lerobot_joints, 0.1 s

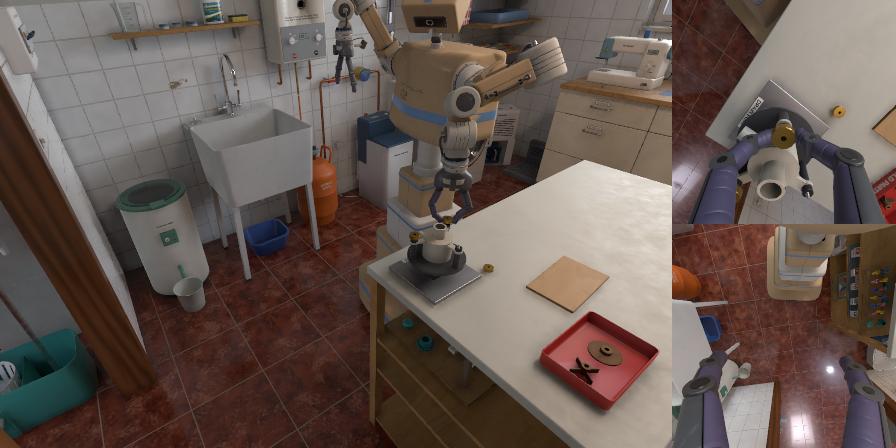R joints 147 0 -109 81 -84 58 75, 337 -83 387, 0 0 -100, 0 100 0, 126, tips 0 -74 146, 0 74 147. L joints -26 118 11 103 -65 19 78, 313 528 149, 0 0 -100, -78 62 0, 20, tips 0 19 146, 0 -19 146. Torso joints 516. Base. Camera 898 1208 702, -30 -78 -55, -92 39 -5
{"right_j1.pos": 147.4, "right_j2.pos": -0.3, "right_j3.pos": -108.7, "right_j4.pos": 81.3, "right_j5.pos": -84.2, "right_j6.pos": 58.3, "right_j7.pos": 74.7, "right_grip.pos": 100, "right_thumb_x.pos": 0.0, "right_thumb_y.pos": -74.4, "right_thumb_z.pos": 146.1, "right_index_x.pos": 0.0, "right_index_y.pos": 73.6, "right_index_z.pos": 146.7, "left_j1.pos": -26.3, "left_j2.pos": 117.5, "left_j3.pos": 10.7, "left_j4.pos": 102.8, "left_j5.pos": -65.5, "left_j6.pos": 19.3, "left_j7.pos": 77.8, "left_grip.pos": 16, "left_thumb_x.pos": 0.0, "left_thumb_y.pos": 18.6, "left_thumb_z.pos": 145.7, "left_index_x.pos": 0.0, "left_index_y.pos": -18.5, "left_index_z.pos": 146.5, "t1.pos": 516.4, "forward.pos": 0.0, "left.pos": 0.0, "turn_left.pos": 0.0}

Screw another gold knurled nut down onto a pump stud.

{"right_j1.pos": 147.4, "right_j2.pos": -0.3, "right_j3.pos": -108.7, "right_j4.pos": 81.3, "right_j5.pos": -84.2, "right_j6.pos": 58.3, "right_j7.pos": 74.7, "right_grip.pos": 100, "right_thumb_x.pos": 0.0, "right_thumb_y.pos": -74.4, "right_thumb_z.pos": 146.1, "right_index_x.pos": 0.0, "right_index_y.pos": 73.6, "right_index_z.pos": 146.8, "left_j1.pos": -25.2, "left_j2.pos": 119.7, "left_j3.pos": 7.0, "left_j4.pos": 103.3, "left_j5.pos": -62.0, "left_j6.pos": 20.7, "left_j7.pos": 49.7, "left_grip.pos": 4, "left_thumb_x.pos": 0.0, "left_thumb_y.pos": 6.6, "left_thumb_z.pos": 141.2, "left_index_x.pos": 0.0, "left_index_y.pos": 0.9, "left_index_z.pos": 138.5, "t1.pos": 516.4, "forward.pos": 0.1, "left.pos": 0.0, "turn_left.pos": 0.0}
